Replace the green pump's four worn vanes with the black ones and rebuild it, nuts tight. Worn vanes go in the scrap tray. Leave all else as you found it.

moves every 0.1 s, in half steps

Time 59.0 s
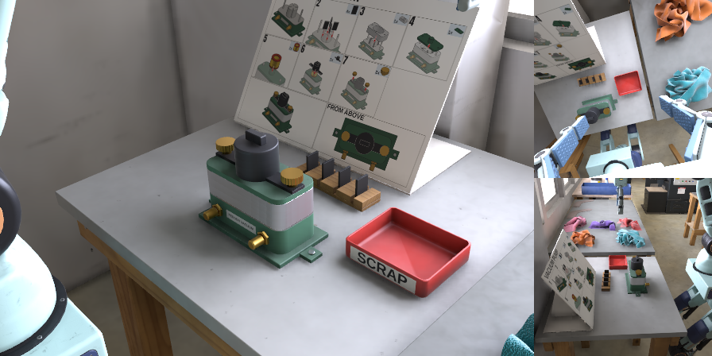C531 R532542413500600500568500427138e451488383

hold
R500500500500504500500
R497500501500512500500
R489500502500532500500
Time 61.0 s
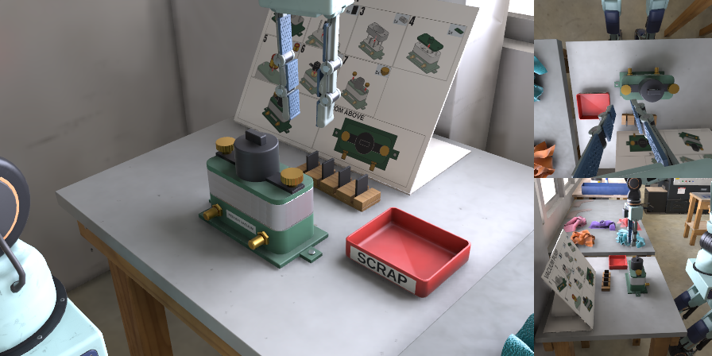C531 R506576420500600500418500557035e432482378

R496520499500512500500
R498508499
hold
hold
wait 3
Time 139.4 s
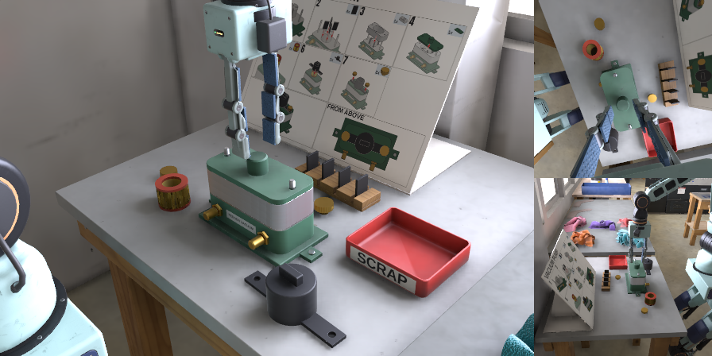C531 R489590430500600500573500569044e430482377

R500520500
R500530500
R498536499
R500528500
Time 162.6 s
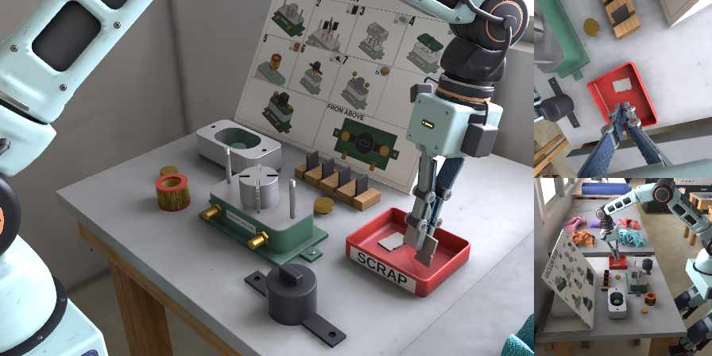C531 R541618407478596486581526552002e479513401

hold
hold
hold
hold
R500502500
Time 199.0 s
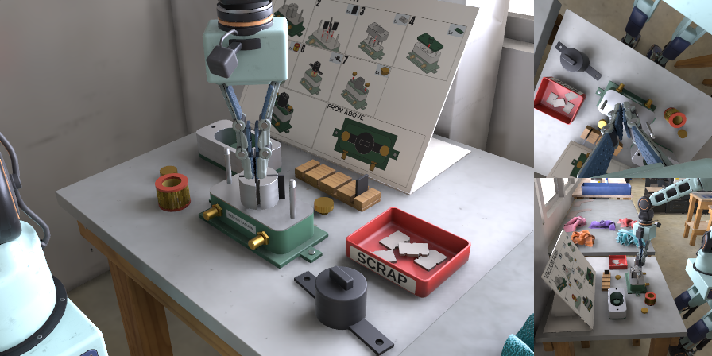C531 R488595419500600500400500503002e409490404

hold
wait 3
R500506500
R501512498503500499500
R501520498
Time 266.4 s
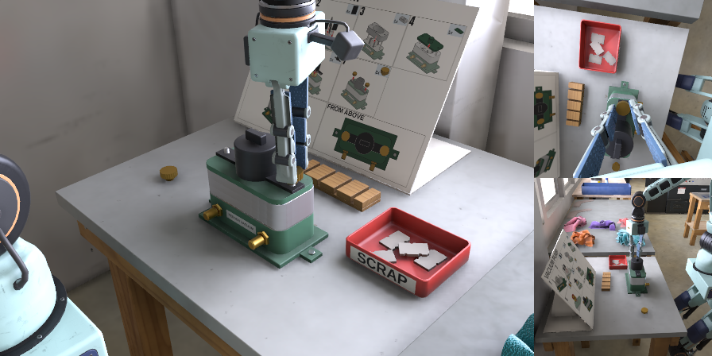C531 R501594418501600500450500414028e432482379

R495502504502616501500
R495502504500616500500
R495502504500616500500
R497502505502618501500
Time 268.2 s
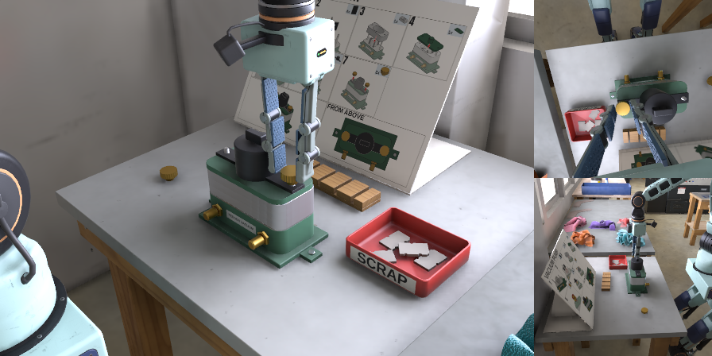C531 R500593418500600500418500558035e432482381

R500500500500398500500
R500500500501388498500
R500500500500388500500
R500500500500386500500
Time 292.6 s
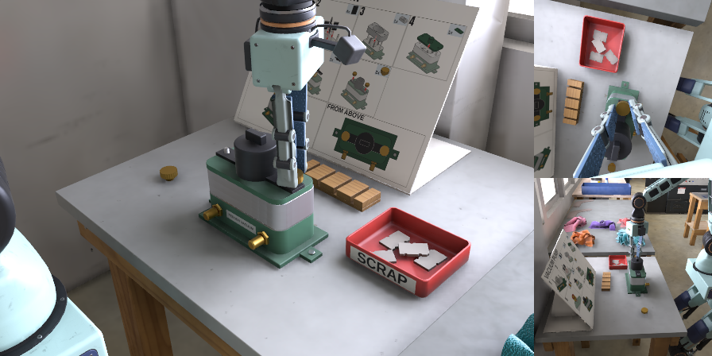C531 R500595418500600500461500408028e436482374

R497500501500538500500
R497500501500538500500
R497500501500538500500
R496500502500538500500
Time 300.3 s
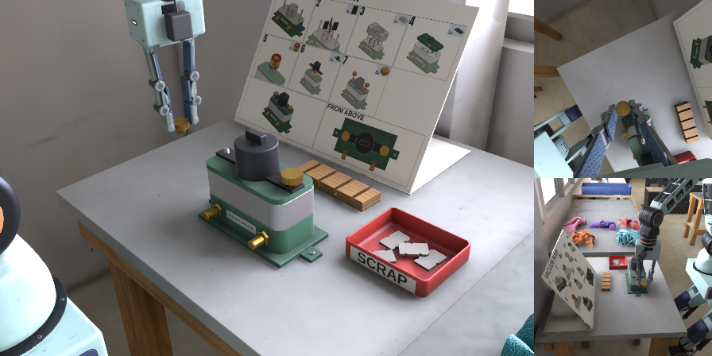C531 R459592459500600501576499565028e438484384

R542450461498390499500
R544478459500390500500
R545492458499386502500
R545498460500388500500
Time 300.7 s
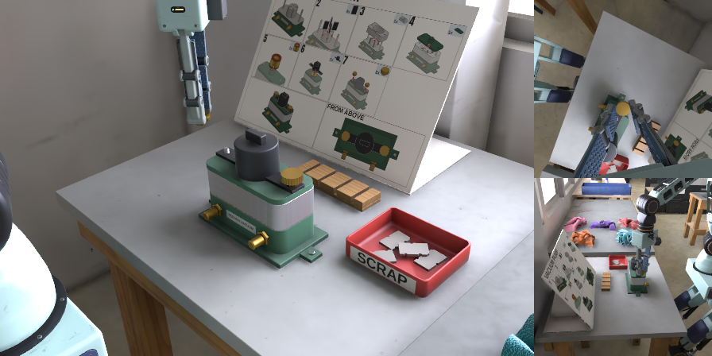C531 R467587451500600501513500599028e435482377

R541500463500392500500
R537500465500400500500
R528508473498424499500e509500489
R519518482498450499500
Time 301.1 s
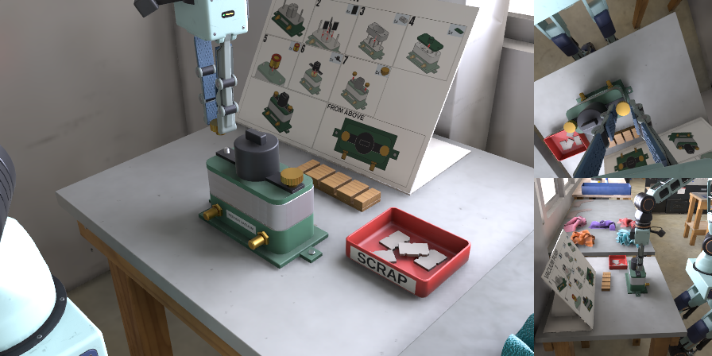C531 R476588444500600500441500581028e435482374

R511522490500472500500
R504518498
R501510498501498498500
hold
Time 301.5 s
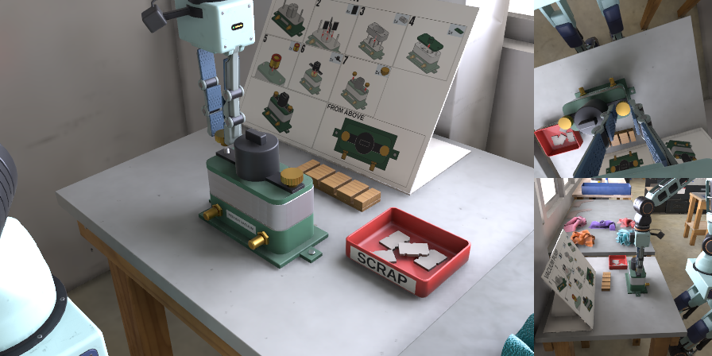C531 R477592443500600500434500576028e438483374

hold
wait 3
R500502500
R500504500
R500508500
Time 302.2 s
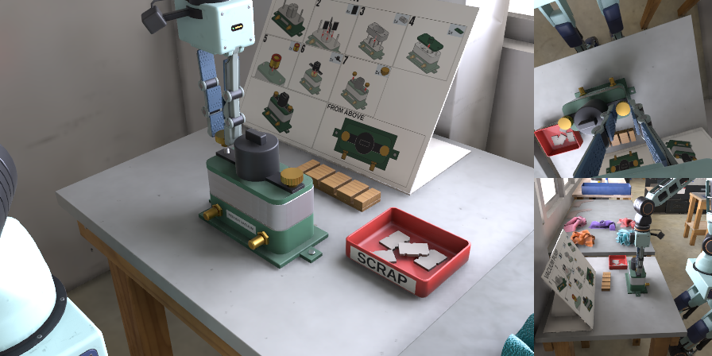C531 R477592443500600500435500576028e438483374

R500512500
R500510500
R500506500
hold
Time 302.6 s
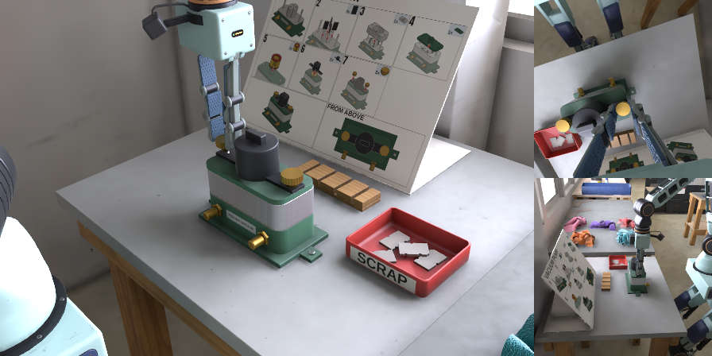C531 R477594443500600500435500576028e439483375

hold
R499504502500522500500
R499504502500548500500
R499504502500576500500
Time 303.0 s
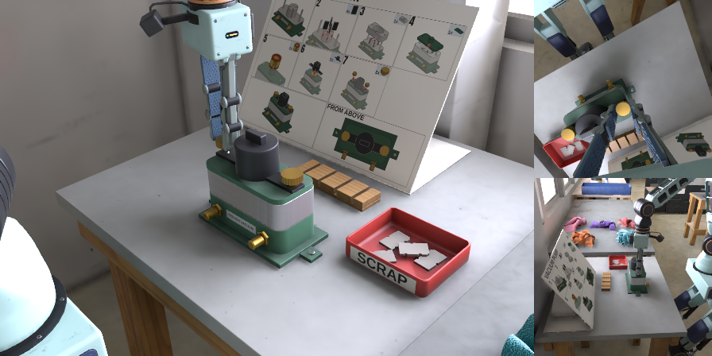C531 R477594443500600500455500589028e438483375

R500504500500600500500
R500504500498608499500
R500504500498610499500
R500504500500612500500
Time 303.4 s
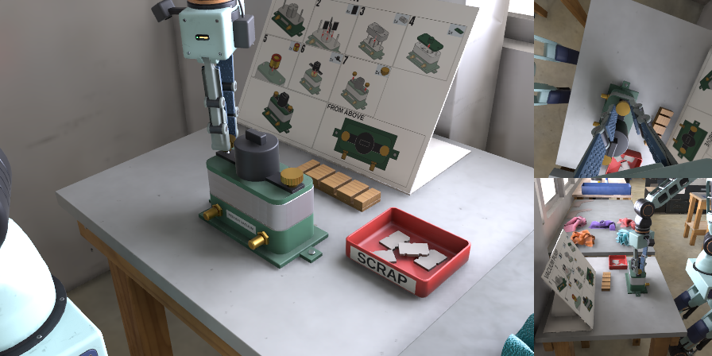C531 R477594443500600500534499594028e437483376

R500504500499612502500
R500502500499612502500
R500502500500612500500
R500502500500612500500
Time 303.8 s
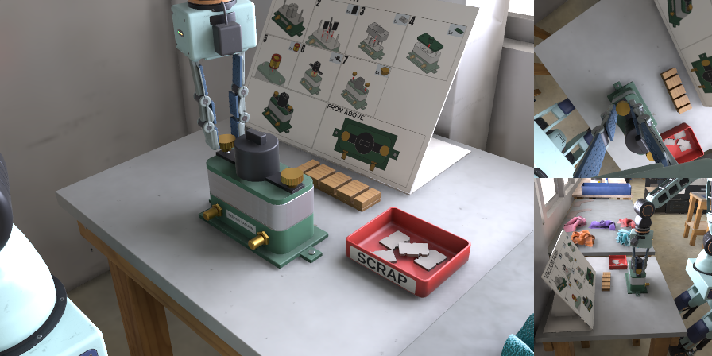C531 R477594443501600500593499536028e436483377

R500502500499610502500
R500502500499610502500
R500502500500612500500
R498502499500610500500
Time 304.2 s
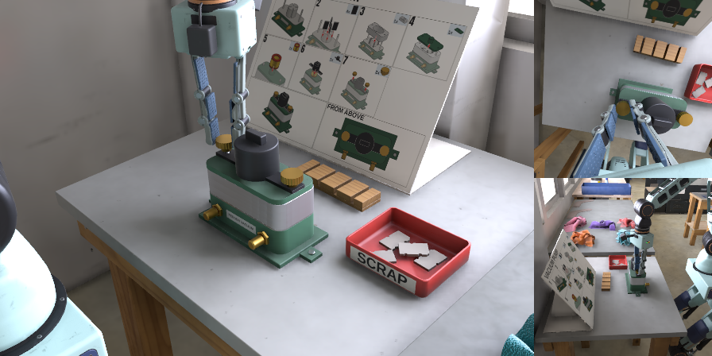C531 R477594443500600500594500465028e435482377

R498502499499610502500
R498502499499610502500
R498502499500610500500
R498502499500610500500
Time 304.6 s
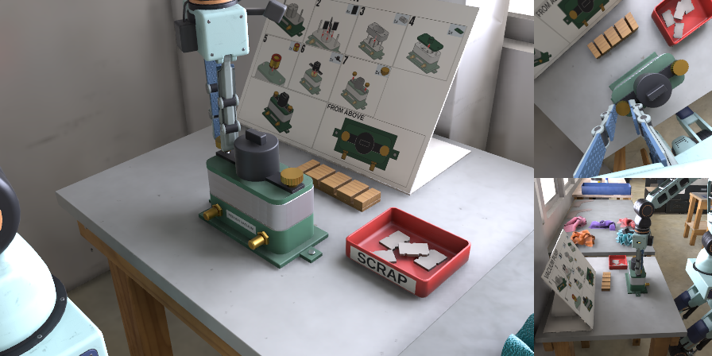C531 R477594443500600500527500404028e434482378

R498502499500610500500
R497502501500610500500
R497502501500610500500
R497502501500610500500
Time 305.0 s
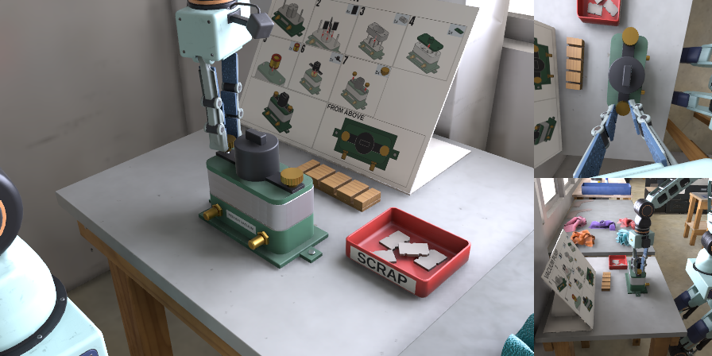C531 R477594443500600500446500416028e433482379

R499502502500612500500
R499502502500610500500
R499502502500610500500
R499500502500608500500
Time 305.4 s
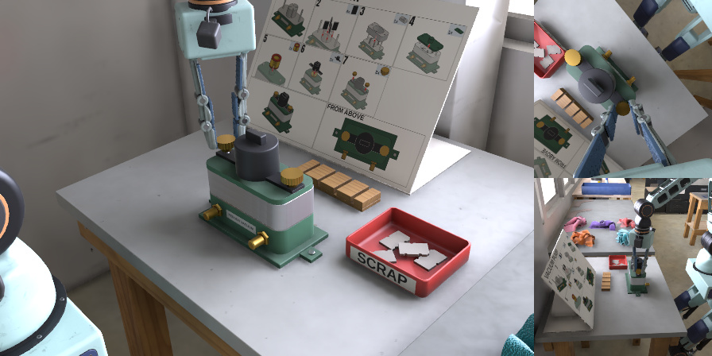C531 R477594443500600500401500483028e433482379

R499498502500606500500
R499496502500588500500
R499496502500560500500
R499494502500532500500
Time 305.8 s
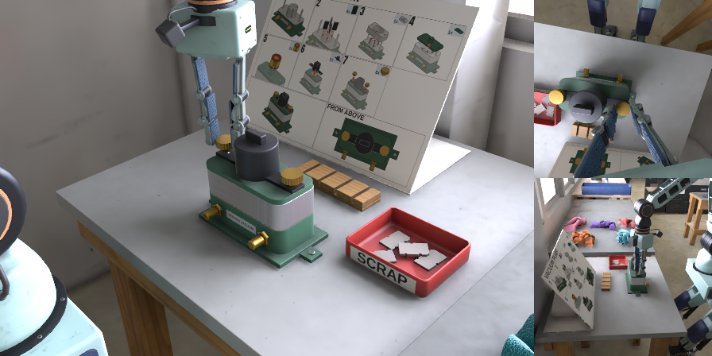C531 R477594443500600500408500540028e432482379

hold
hold
R500500500500500500500
hold
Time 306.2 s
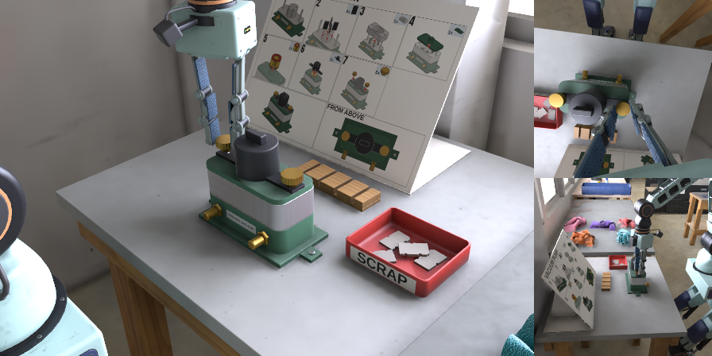C531 R477594443500600500409500542028e432482379

hold
hold
R500496500500476500510
R500496500500450500507
R500496500500424500500
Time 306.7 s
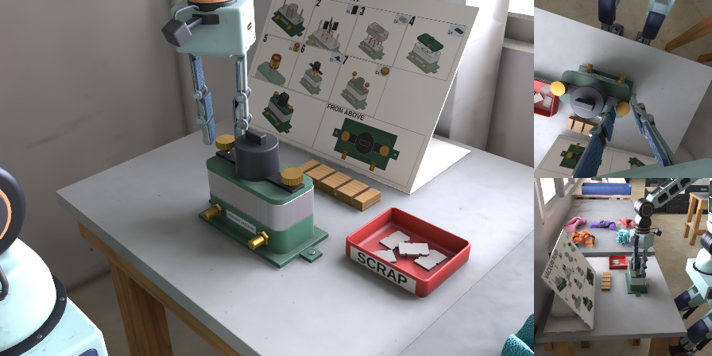C531 R477594443500600500403500525035e432482379

R500500500500402500500
R500500500499392502500
R500500500499390502500
R500500500502390501500
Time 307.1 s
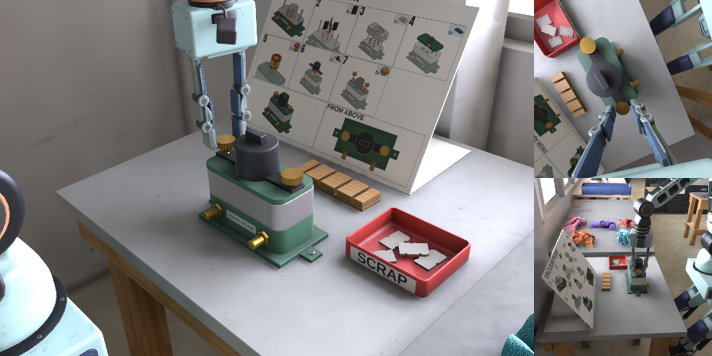C531 R477593443500600500420500440035e433482379

R500500500502390501500
R500500500500390500500
R500502500500392500500
R500500500500392500500
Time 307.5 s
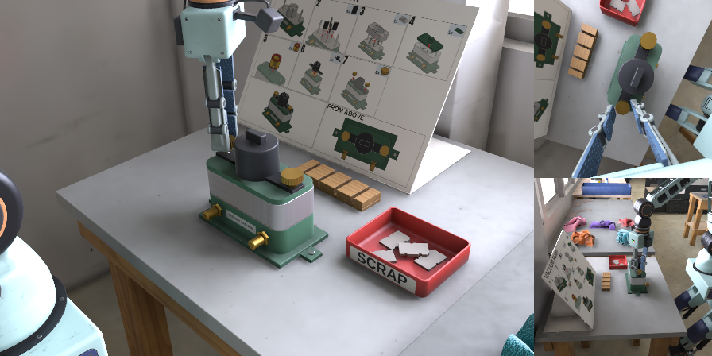C531 R477594443500600500490500400035e433482379

R500500500500390500500
R500500500500390500500
R500500500500392500500
R500500500500392500500
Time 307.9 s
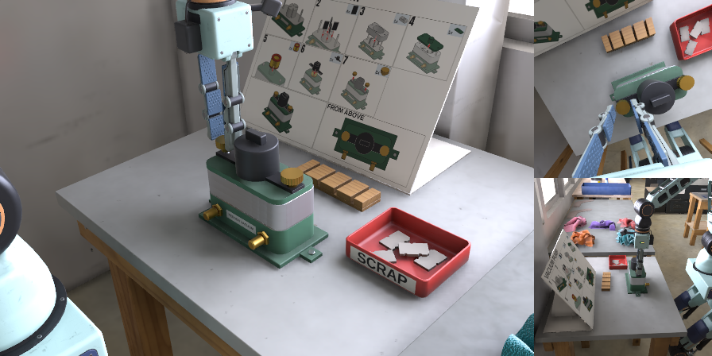C531 R477594443500600500567500426035e433482378

R500500500500392500500
R500502500500390500500
R500500500500390500500
R500500500499390502500
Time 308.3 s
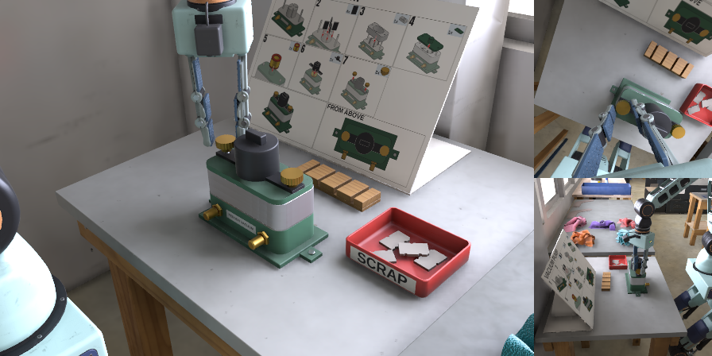C531 R477594443500600500600500500035e434482378

R500500500499390502500
R500502500500390500500
R500500500502390501500
R500500500502390501500
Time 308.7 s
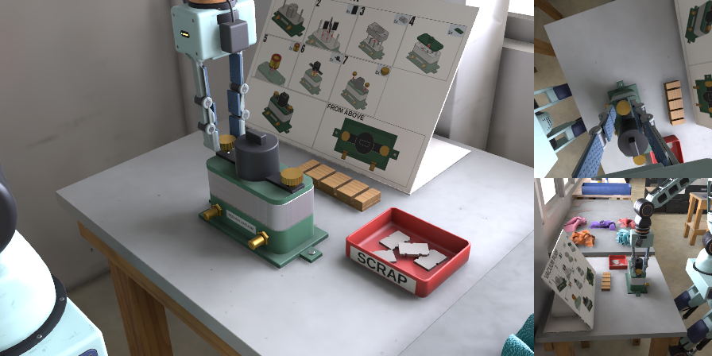C531 R477594443500600500574500567035e435482378

R500500500500390500500
R500500500500392500500
R500500500500390500500
R501500498500390500500
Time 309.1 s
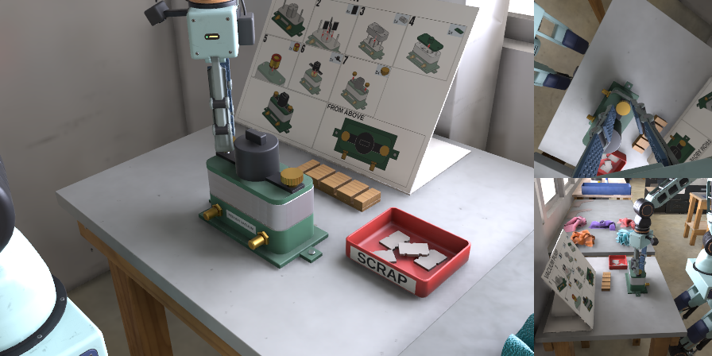C531 R477594443500600500491500600035e435483377

R500500500500394500500e509500494
R500500500502414501500
R500502500502444501487
R500500500500490500500
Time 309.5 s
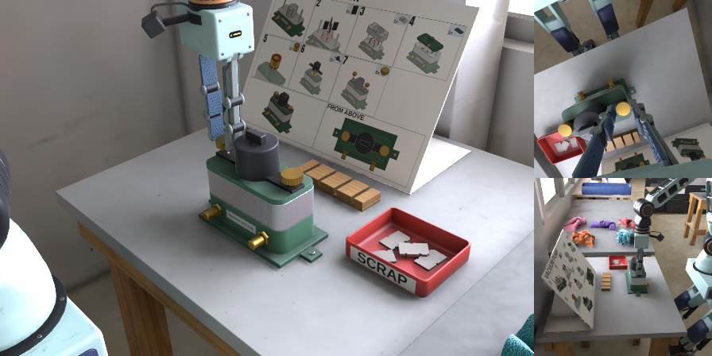C531 R477594443500600500440500580029e437483376

R500500500500536500500
R500500500500578500500
R500500500498606499500
R500500500498614499491
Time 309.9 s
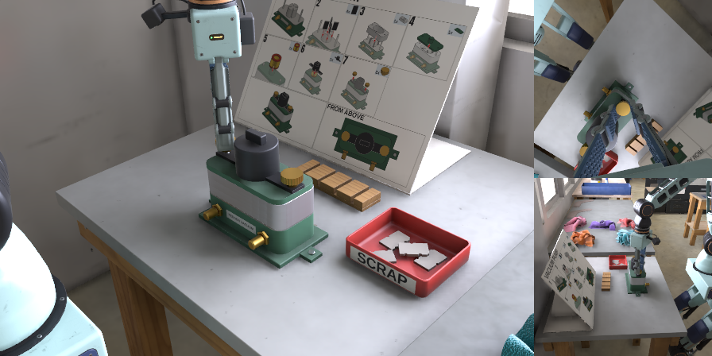C531 R477594443500600500499500600028e436483377

R500500500500614500500
R501500498500616500500
R501500498498616499500
R501500498498616499500
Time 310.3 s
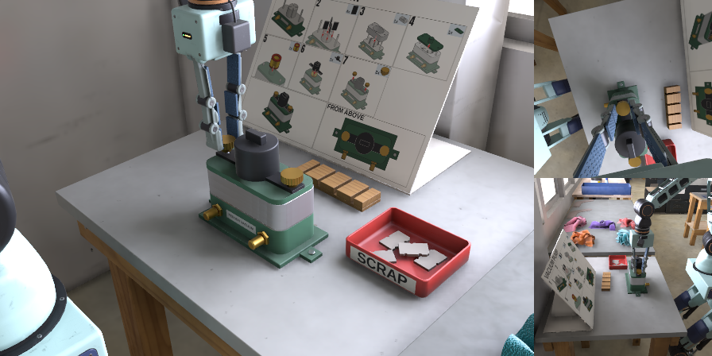C531 R477594443500600500576500565028e435482377

R499500497498616499500
R499500497498616499500
R499500497499616502500
R499500497499618502500
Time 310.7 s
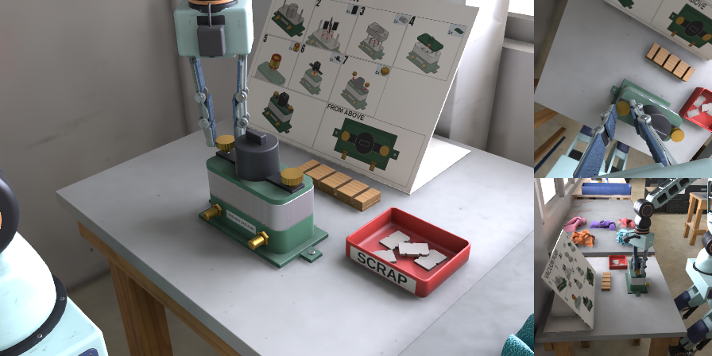C531 R477594443500600500599500483028e434482378

R499500497498618499500
R499500497499616502500
R498500499499616502500
R497500498497616501500
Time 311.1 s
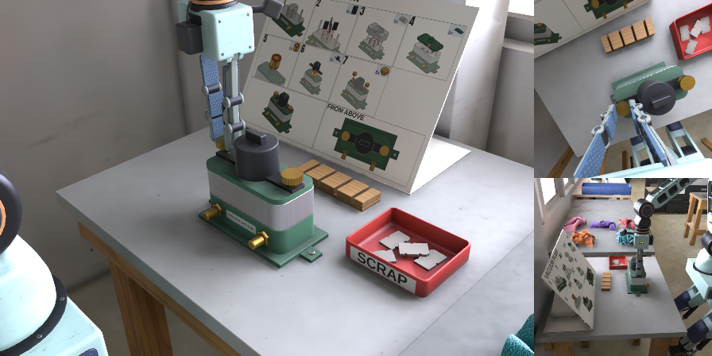C531 R477594443500600500549500413028e434482379

R497500498500616500500
R497500498500616500500
R498500499499616502500
R498500499499616502500
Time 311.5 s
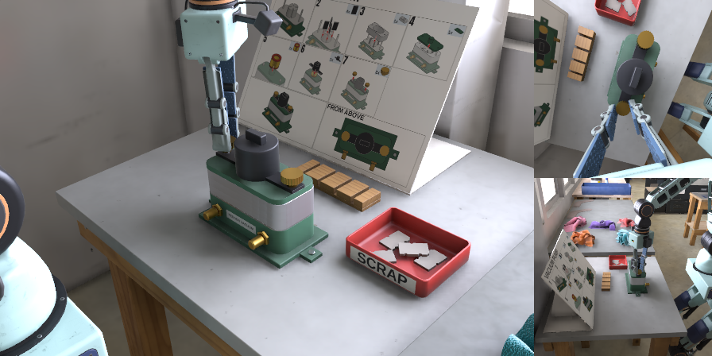C531 R477594443500600500464500407028e433482379

R497500501500616500500
R497500501500616500500
R497500501499612502500
R497500501499590502500
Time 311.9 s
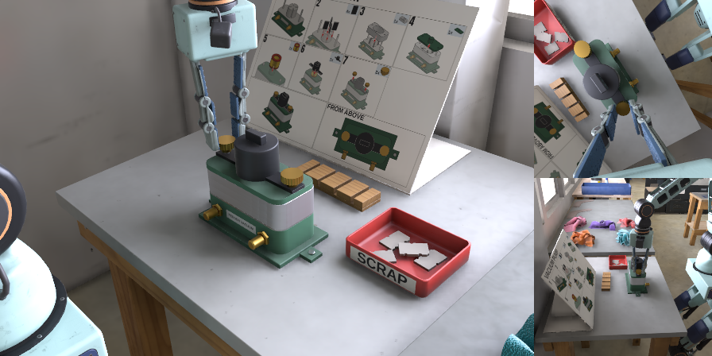C531 R477594442500600500406500465028e432482379

R497500501500560500500
R499500502500532500500
hold
hold
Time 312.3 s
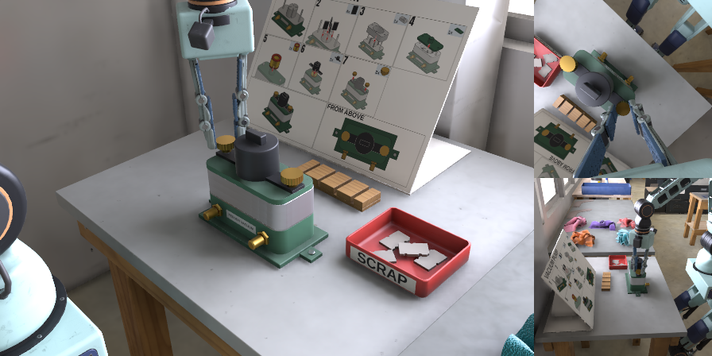C531 R477594442500600500401500485028e432482380

R499500502499478502510
R499500502499452502507
R499500502500420500500
R500498500502396501500
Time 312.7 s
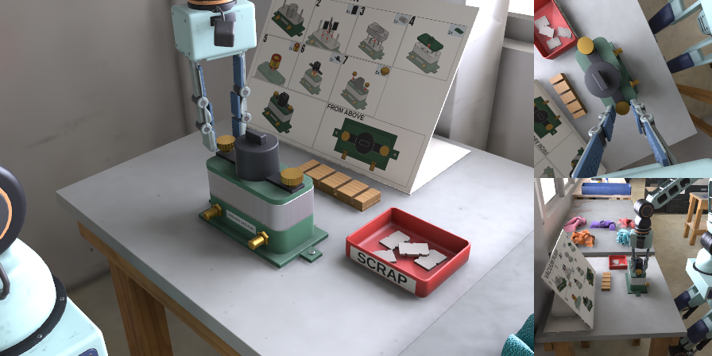C531 R477594443500600500418500443035e432482380

R501498498502386501500
R500500500500386500500
R500502500500386500500
R500500500500384500500
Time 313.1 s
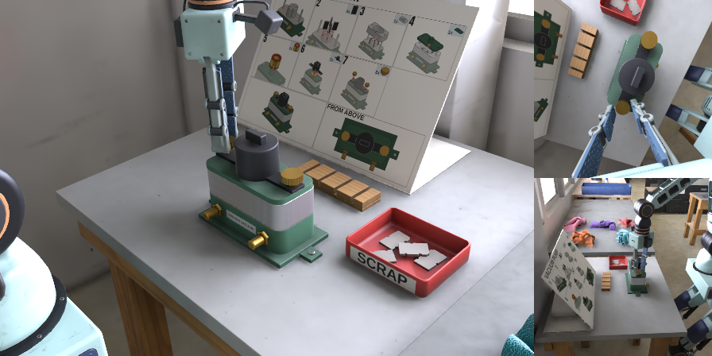C531 R477594443500600500491500400035e433482379

R500500500500384500500
R500500500500384500500
R500500500500384500500
R501500498500384500500
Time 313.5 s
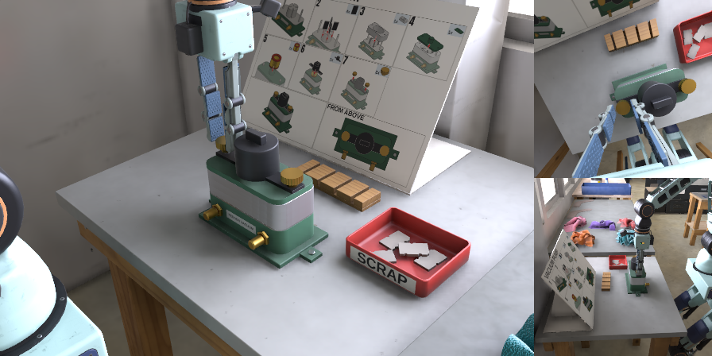C531 R477594443500600500572500430035e433482379

R500500500500384500500e511502495
R500500500500386500500
R501500498500384500500
R499500502500384500500
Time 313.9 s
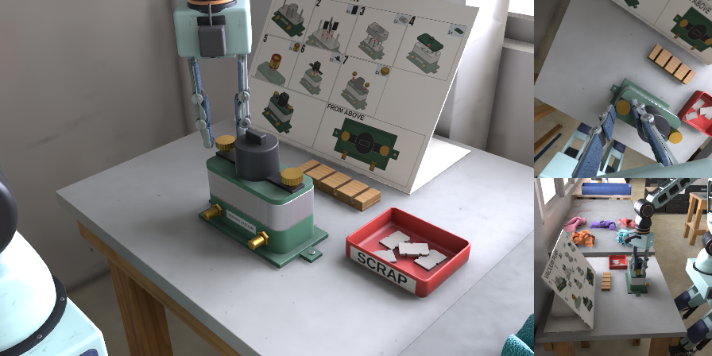C531 R477594443500600500599500510035e434482377

R500500500499384502500
R500500500499384502500
R500500500500384500500
R500500500500384500500
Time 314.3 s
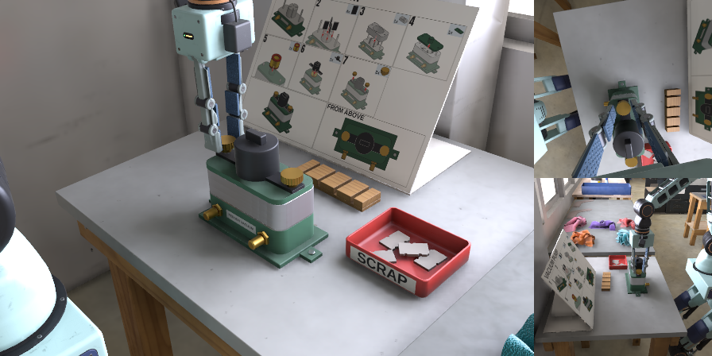C531 R477594443500600500556500583035e435483377

R500500500502386501500
R500500500502384501500
R500500500500384500500
R500500500500388500500
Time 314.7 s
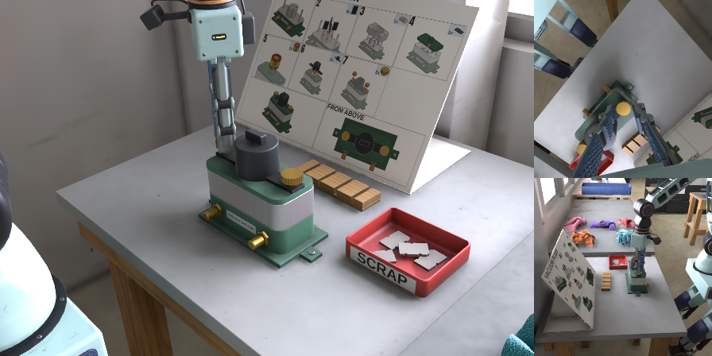C531 R477594443500600500471500596035e436483377

R500500500502412501500
R500500500500442500487
R500500500500490500500
R500500500500536500500
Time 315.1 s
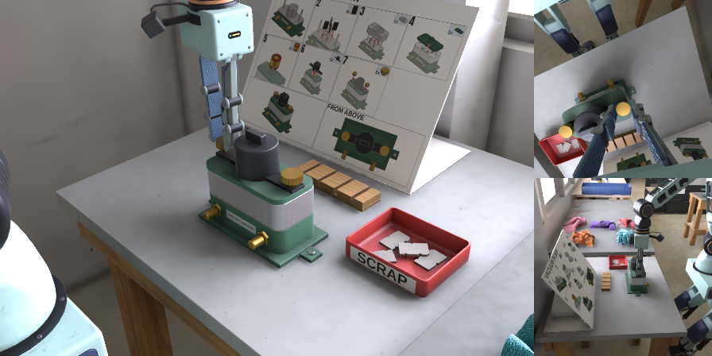C531 R477594443500600500447500585029e437483376

R500500500501576498500
R500500500500604500500
R500500500500616500500
R500500500500616500490
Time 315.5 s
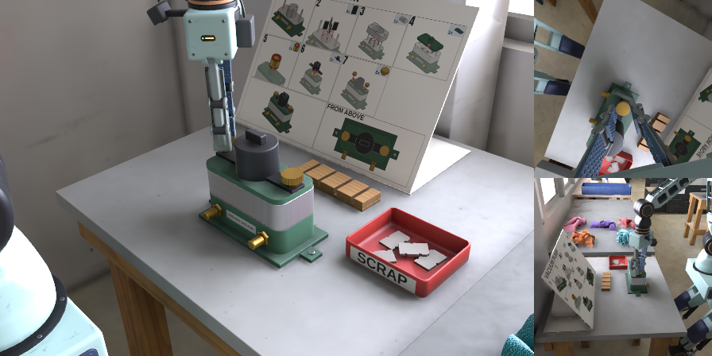C531 R477594443500600500520500598028e436483377

R501500498498614499500
R501500498500616500500
R501500498500618500500
R499500497498616499500
